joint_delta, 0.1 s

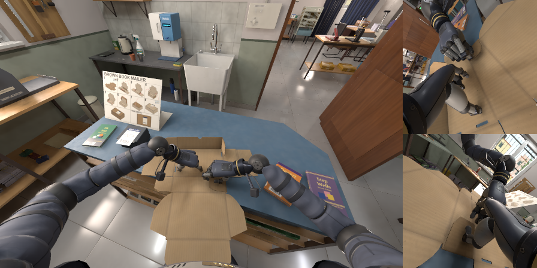R joints 18 39 -40 111 84 -54 -51, 396 -41 16, 4 37 -93, 9 92 37, 11, tips 18 28 107, 17 65 108, 6 43 74, -10 40 66, -21 39 59. L joints 43 37 -61 108 69 -62 -37, 450 50 16, 15 0 -99, 1 100 0, 58, tips 15 3 124, 15 -97 125, 6 -44 74, -9 -41 66, -21 -39 59. Torso joints 727. Base. Head 0 46. Camera 127 0 590, 70 0 -72, 0 -100 0

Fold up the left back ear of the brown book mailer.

R502498500495502499498501t500500501i500500500m499500500r500500500l501500500 L490497496483504511483485t504488502i501503501m500500500r500500500l500500500 T499 B500500500
